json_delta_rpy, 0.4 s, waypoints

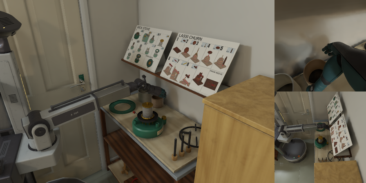R 893 223 131, 34 57 -75, 86 -50 1, 93, tips 15 -18 118, 21 112 114, 4 113 119, -12 114 114, -28 109 93. Base. Camera 290 -1097 845, 28 86 -43, 95 -33 -3

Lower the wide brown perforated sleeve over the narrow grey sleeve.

{"arm": {"position": {"x": 7.8, "y": 13.7, "z": -47.9}, "rotation": {"roll": 0.3, "pitch": 0.5, "yaw": 0.3}, "thumb": {"thumb_x": 0.0, "thumb_y": -0.1, "thumb_z": 0.0}, "index": {"index_x": 0.5, "index_y": -0.1, "index_z": 0.1}, "middle": {"middle_x": 0.0, "middle_y": 0.5, "middle_z": -0.1}, "ring": {"ring_x": 0.0, "ring_y": -0.2, "ring_z": 0.1}, "little": {"little_x": -0.1, "little_y": -0.2, "little_z": -0.1}}, "base": {"forward": 0.1, "left": 0.0, "turn_left": 0.0}}
